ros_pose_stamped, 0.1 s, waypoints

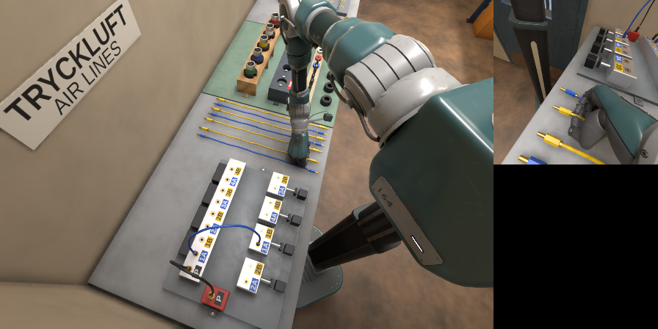R -38 -330 -4, -35 17 -92, 62 78 -9, 0, tips 18 37 106, 19 55 107, 7 43 74, -10 40 66, -21 39 60. Base. Camera 366 25 821, -18 -45 -88, -94 35 2
pose: {position: {x: -0.0380, y: -0.3301, z: -0.0043}, orientation: {x: -0.333, y: -0.921, z: -0.022, w: 0.200}}
gripper: {position: 0.0000}
thumb: {thumb_x: 0.0177, thumb_y: 0.0367, thumb_z: 0.1064}
index: {index_x: 0.0191, index_y: 0.0554, index_z: 0.1066}
middle: {middle_x: 0.0065, middle_y: 0.0431, middle_z: 0.0745}
ring: {ring_x: -0.0097, ring_y: 0.0402, ring_z: 0.0664}
little: {little_x: -0.0212, little_y: 0.0392, little_z: 0.0599}
base: {forward: 0.0000, left: 0.0000, turn_left: 0.000}

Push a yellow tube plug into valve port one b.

pose: {position: {x: -0.0402, y: -0.3314, z: -0.0076}, orientation: {x: -0.339, y: -0.919, z: -0.021, w: 0.200}}
thumb: {thumb_x: 0.0177, thumb_y: 0.0380, thumb_z: 0.1063}
index: {index_x: 0.0191, index_y: 0.0530, index_z: 0.1083}
middle: {middle_x: 0.0057, middle_y: 0.0433, middle_z: 0.0737}
ring: {ring_x: -0.0097, ring_y: 0.0397, ring_z: 0.0676}
little: {little_x: -0.0211, little_y: 0.0392, little_z: 0.0593}
base: {forward: 0.0000, left: -0.0002, turn_left: 0.000}
